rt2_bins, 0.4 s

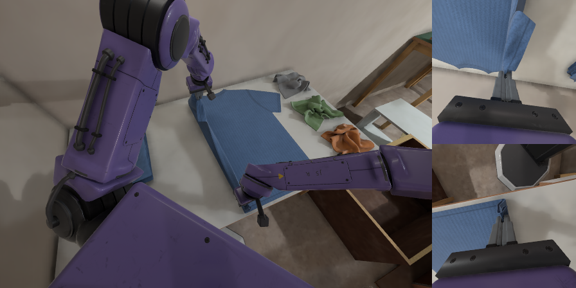R 288 8 872, 0 0 -100, -77 64 0, 4. L 585 383 970, 22 28 -94, -78 63 0, 3. Base. Head 29 57. Camera 111 33 1470, 47 26 -84, 48 -88 0

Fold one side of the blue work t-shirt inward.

0 138 120 123 128 128 128 253 157 103 110 135 121 128 255 128 128 128 128 128
